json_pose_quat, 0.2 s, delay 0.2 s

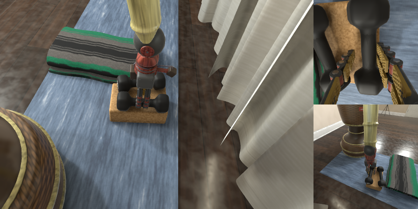R 597 -67 141, 10 11 -99, -64 -75 -15, 45. Camera 235 -435 734, 50 40 -77, 74 -67 13
{"arm": {"position": [0.597, -0.067, 0.141], "rotation": [0.071, -0.936, 0.345, -0.029], "gripper": 0.045}}

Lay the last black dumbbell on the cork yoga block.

{"arm": {"position": [0.591, -0.073, 0.222], "rotation": [0.073, -0.935, 0.345, -0.025], "gripper": 0.060}}
